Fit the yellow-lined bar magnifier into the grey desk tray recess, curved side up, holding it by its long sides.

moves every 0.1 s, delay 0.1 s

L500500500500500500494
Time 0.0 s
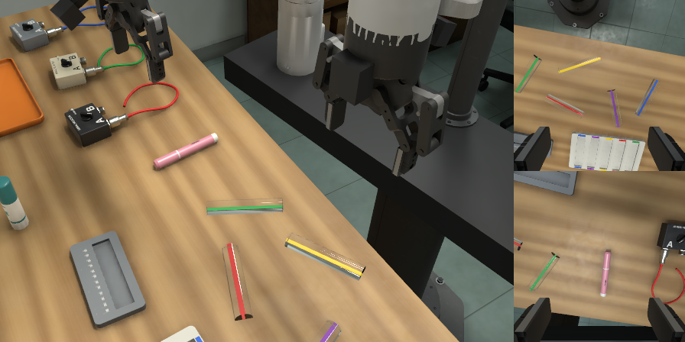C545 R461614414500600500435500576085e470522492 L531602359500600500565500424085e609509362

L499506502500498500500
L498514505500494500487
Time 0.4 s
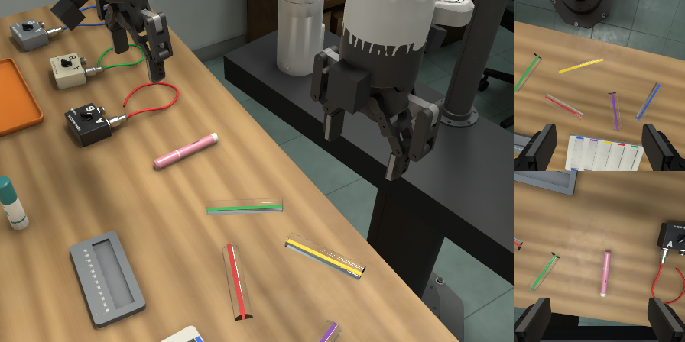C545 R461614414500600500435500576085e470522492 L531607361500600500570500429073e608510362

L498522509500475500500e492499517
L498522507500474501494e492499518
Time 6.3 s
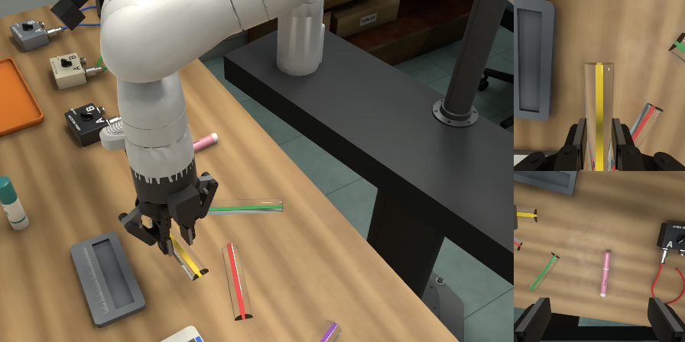C545 R461614414500600500435500576085e470522492 L473652367501600500582500557023e548547379

L473506497500506500500
L476508497500505500500
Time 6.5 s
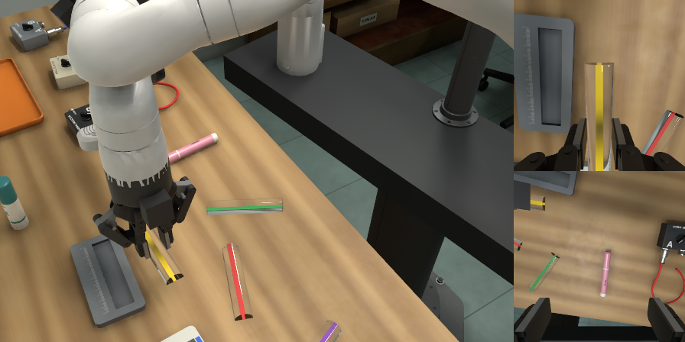C545 R461614414500600500435500576085e470522492 L466653366500600499585500552023e543555377

L477507497500506500500
L481507498500504500500
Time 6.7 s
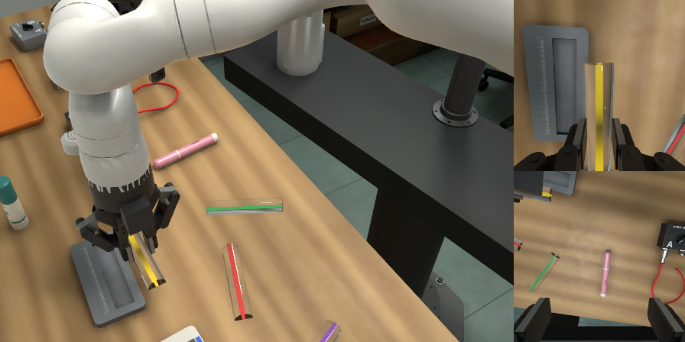C545 R461614414500600500435500576085e470522492 L461655366501600500587500549023e539563376

L486507498500502500500
L488508499
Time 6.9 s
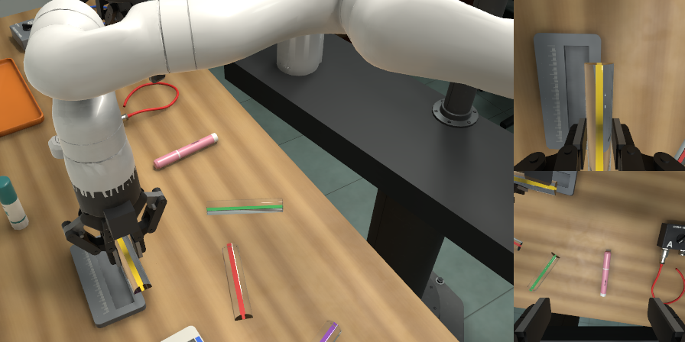C545 R461614414500600500435500576085e470522492 L457656365501600500589499546023e535571375

L489508497500500501500
L491508497
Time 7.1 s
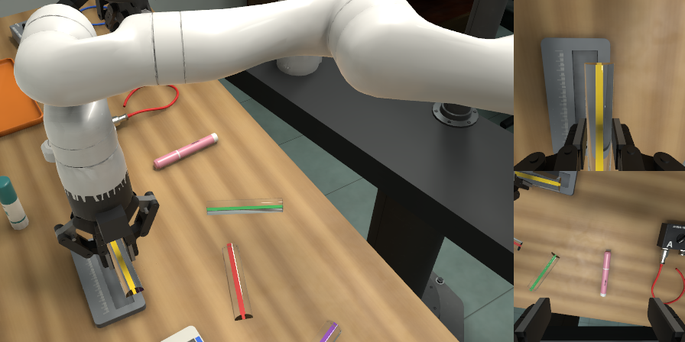C545 R461614414500600500435500576085e470522492 L455658365501600500589500546023e533579374

L493507499500501501500e493533498
L497508502e496521501
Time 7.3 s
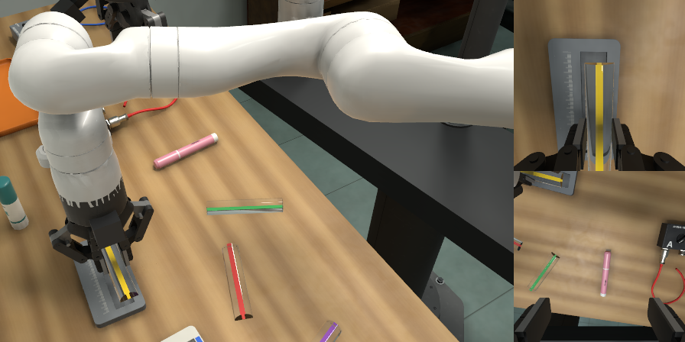C545 R461614414500600500435500576085e470522492 L453659364500600499589500546023e531586373

L498508502e498509503
L498507500e499504503
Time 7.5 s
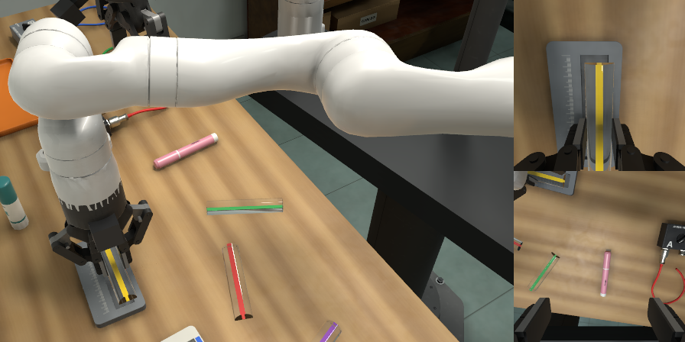C545 R461614414500600500435500576085e470522492 L452661365500600499589500545023e530591372

Le499503503
hold
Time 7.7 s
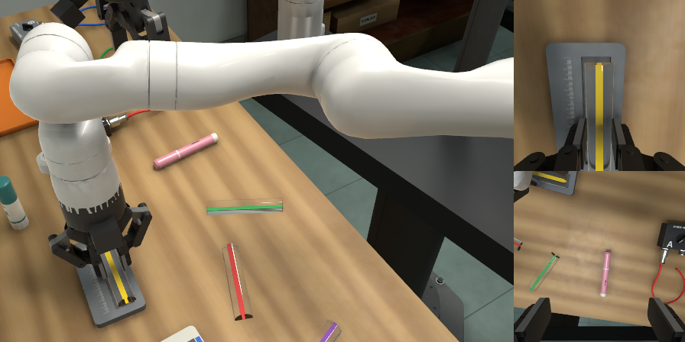C545 R461614414500600500435500576085e470522492 L452662365500600499589500545023e530592373

L499499500
hold
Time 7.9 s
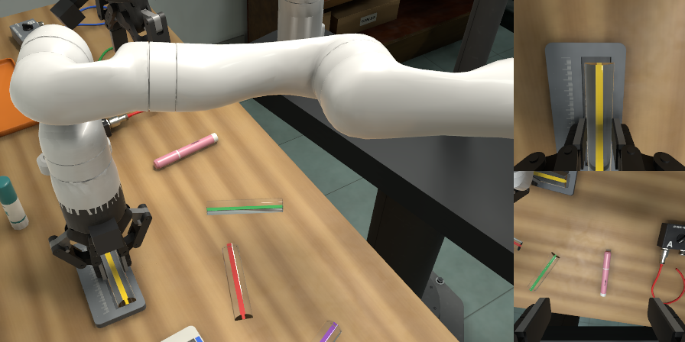C545 R461614414500600500435500576085e470522492 L452662365500600499589501545023e530592373

hold
hold
hold
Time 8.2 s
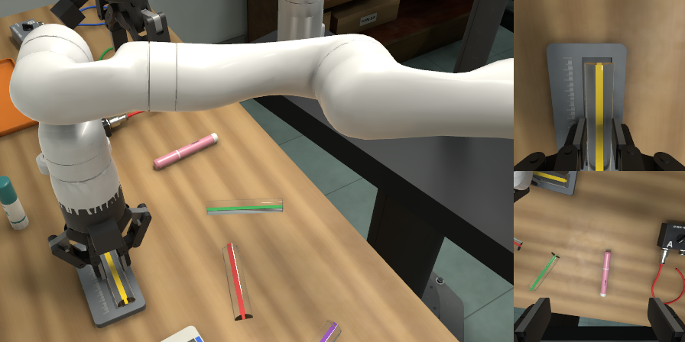C545 R461614414500600500435500576085e470522492 L452662365500600499589501545023e530592373

hold
L498501500500500501500e502487504
L497502501499500502500e504477507
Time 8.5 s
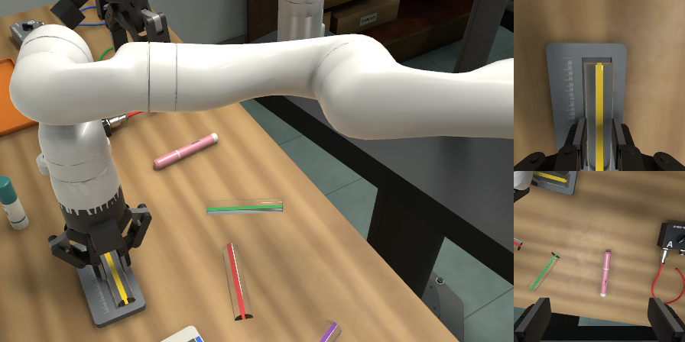C545 R461614414500600500435500576085e470522492 L452663365500600499589501545023e530592373

hold
hold
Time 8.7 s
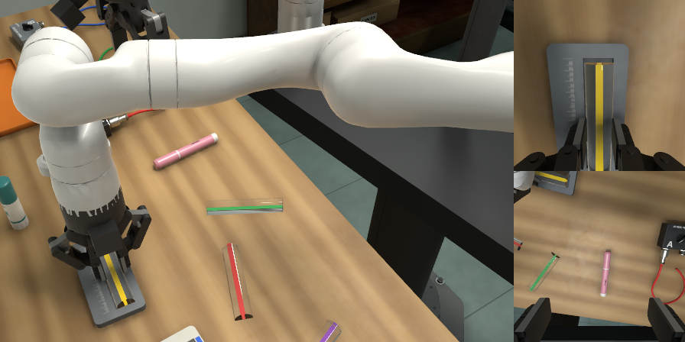C545 R461614414500600500435500576085e470522492 L451663365499600499589502545023e530588374

hold
hold
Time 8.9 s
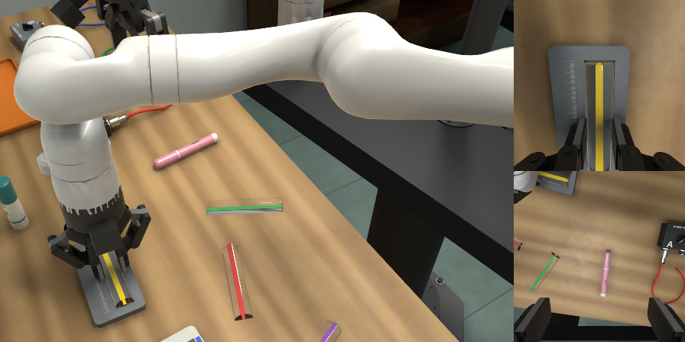C545 R461614414500600500435500576085e470522492 L451663365498600499589502545023e531586374

L500501500
L500503501500501500500
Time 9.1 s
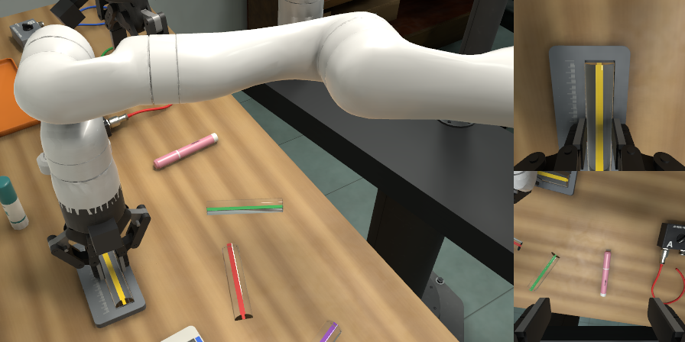C545 R461614414500600500435500576085e470522492 L451663365498600499589502545023e531586374

L500503501
L500503500
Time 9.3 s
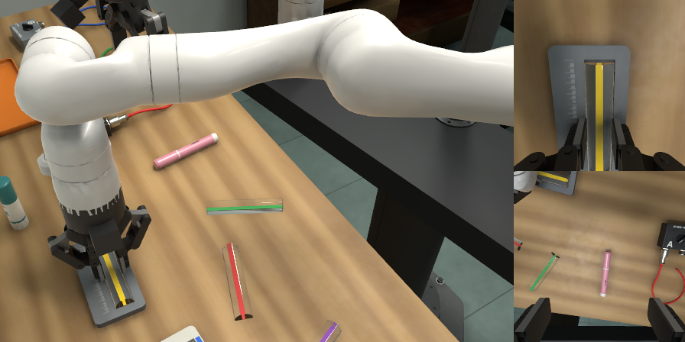C545 R461614414500600500435500576085e470522492 L451664365498600499589503545023e531586374

L500502500
hold
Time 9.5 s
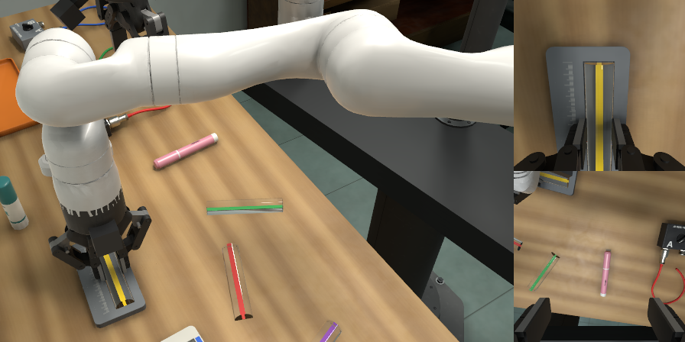C545 R461614414500600500435500576085e470522492 L451664365498600499590502544023e531586375

L500501500
hold
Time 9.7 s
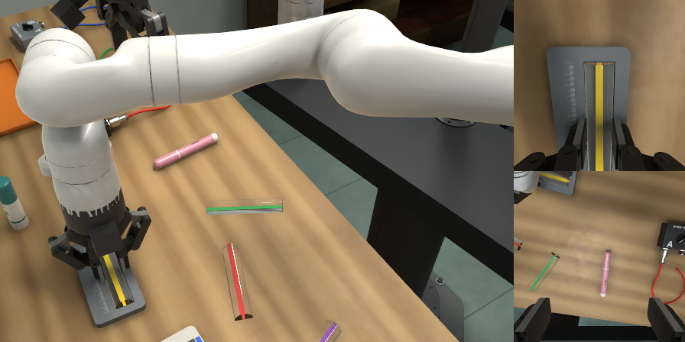C545 R461614414500600500435500576085e470522492 L451664365498600499590502544023e531586375

hold
L500501500500500500515
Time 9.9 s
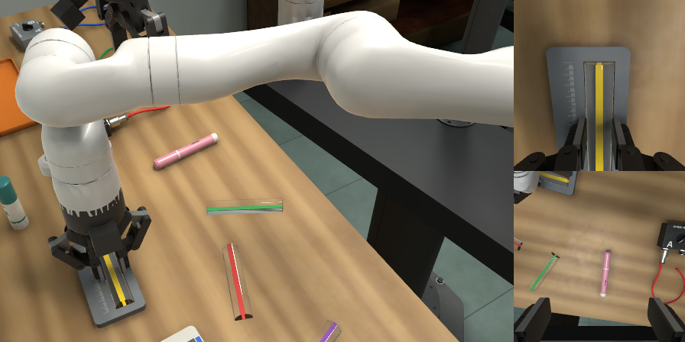C545 R461614414500600500435500576085e470522492 L451664365498600499590502544023e531586374

hold
hold
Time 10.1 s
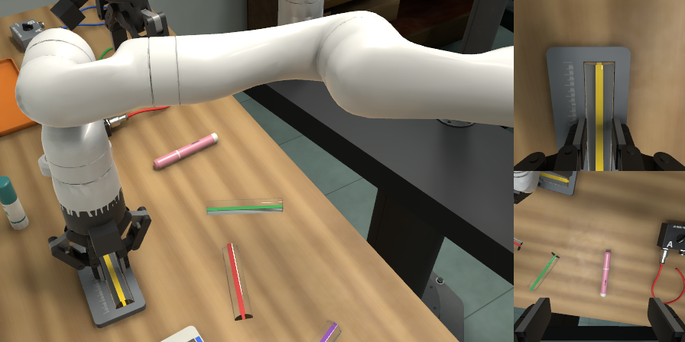C545 R461614414500600500435500576085e470522492 L451664365498600499590502544023e531586374

hold
hold
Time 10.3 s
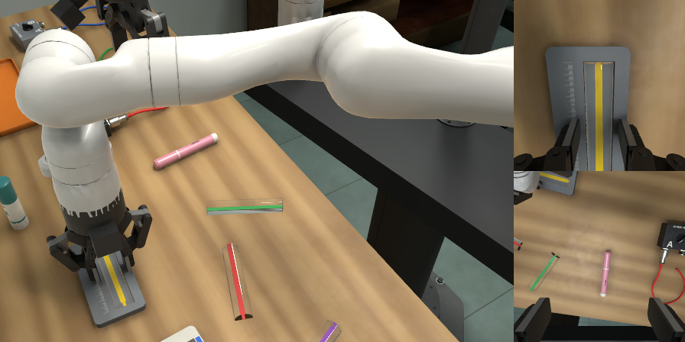C545 R461614414500600500435500576085e470522492 L451664365498600499590502544038e531586374

hold
L500498500500500500506
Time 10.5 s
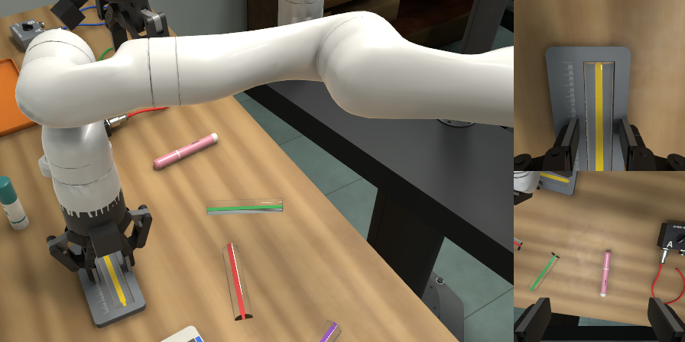C545 R461614414500600500435500576085e470522492 L451664365498600499590502544038e531586374

L502489499
L505478498500500501540
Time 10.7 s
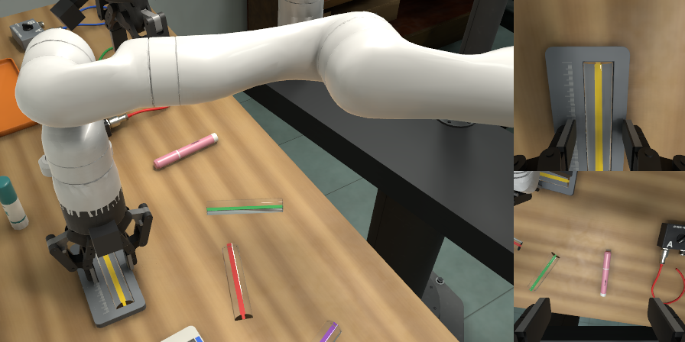C545 R461614414500600500435500576085e470522492 L451664365498600499590502544044e531586374

L509463496500500501540
L514455496500500500534
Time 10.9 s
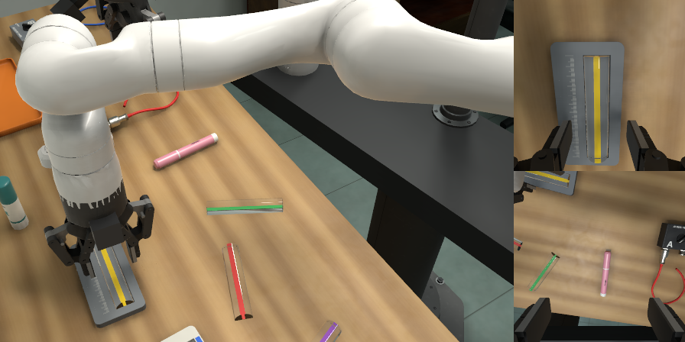C545 R461614414500600500435500576085e470522492 L453658364497600499590503544058e532581375

L517452494
L518455493
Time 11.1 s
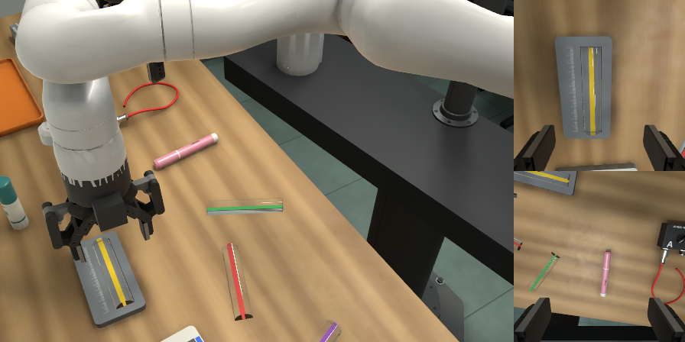C545 R461614415500600500435500576085e470522492 L456647363497600499590503544085e535571375

L512473495
L505492499
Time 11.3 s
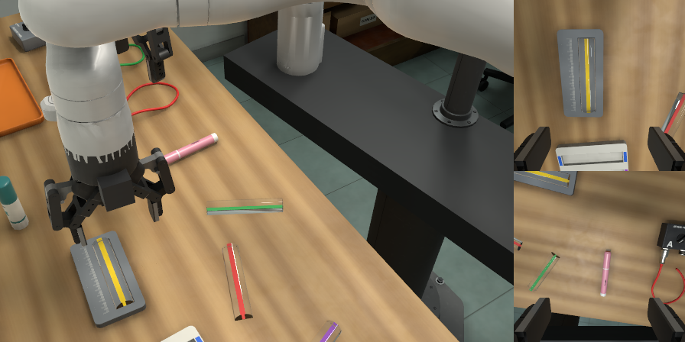C545 R461614415500600500435500576085e470522492 L459638362497600499590504544085e539563375

hold
hold
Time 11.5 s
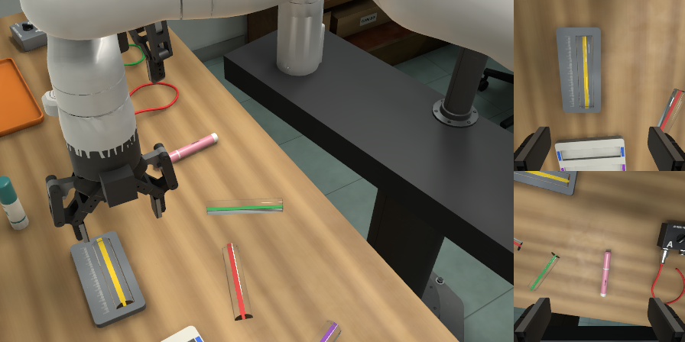C545 R461614414500600500435500576085e470522492 L460637362497600499590503544085e540561375

hold
hold
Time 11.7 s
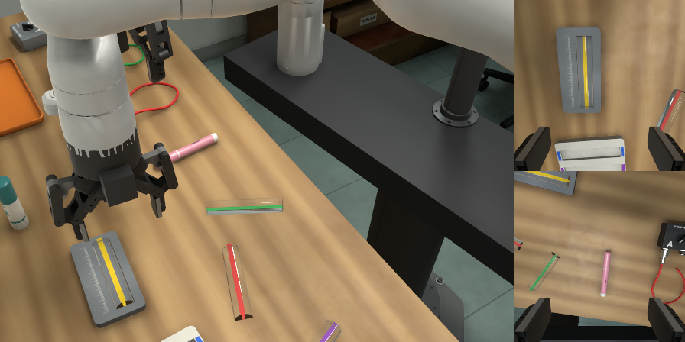C545 R461614414500600500435500576085e470522492 L460637362497600499590503544085e540561375

hold
hold
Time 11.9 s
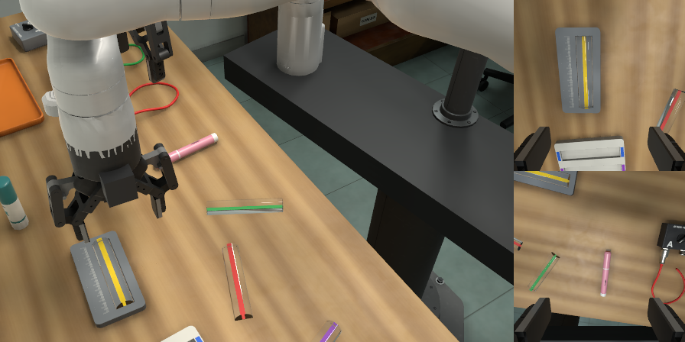C545 R461614414500600500435500576085e470522492 L460638362498600499590503544085e540561375

hold
hold
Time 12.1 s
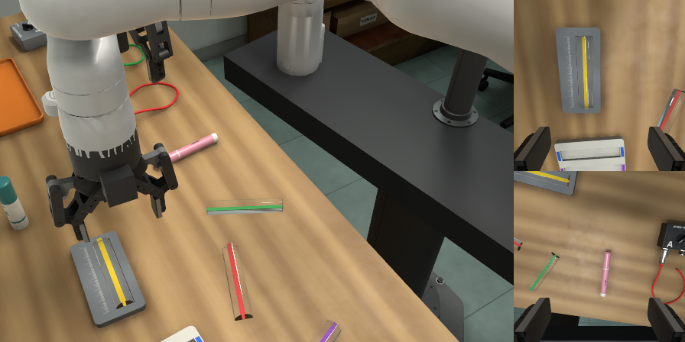C545 R461614414500600500435500576085e470522492 L460637362498600499590503544085e540561375

hold
hold
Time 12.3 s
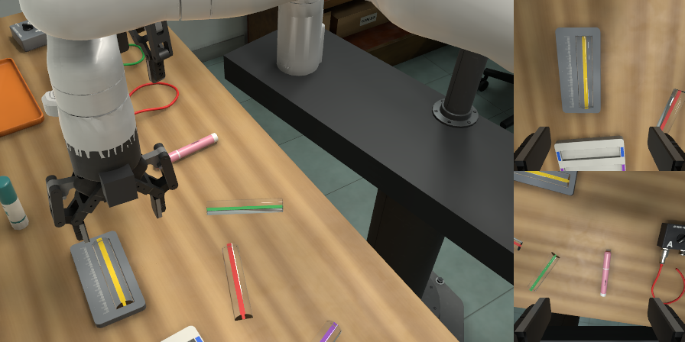C545 R461614414500600500435500576085e470522492 L460637362498600499590503544085e540561375

hold
hold
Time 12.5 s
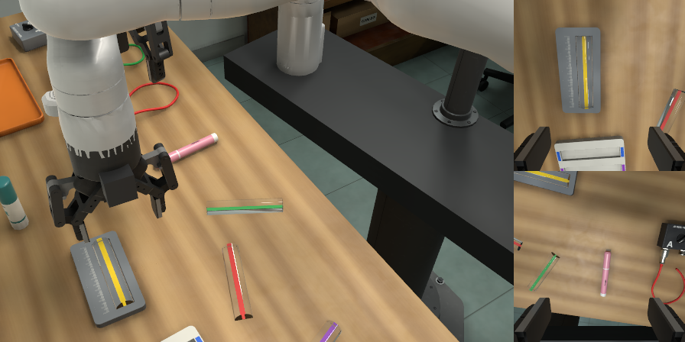C545 R461614414500600500435500576085e470522492 L460637362498600499590503544085e540561375

done
